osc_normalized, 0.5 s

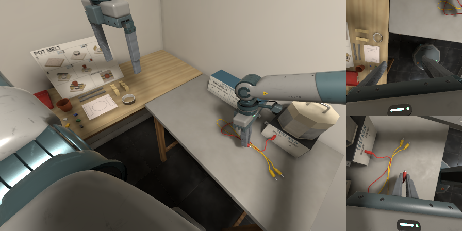R 549 -34 951, -7 -34 -94, -98 18 0, 11. L 382 437 1244, 0 0 -100, 0 -100 0, 128. Camera 119 47 1482, 54 37 -76, 57 -82 0

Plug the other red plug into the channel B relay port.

[0.271, 0.118, -0.008, -0.001, 0.008, 0.555, 1.00, 0.000, 0.000, 0.000, 0.000, 0.000, 0.000, -1.00]
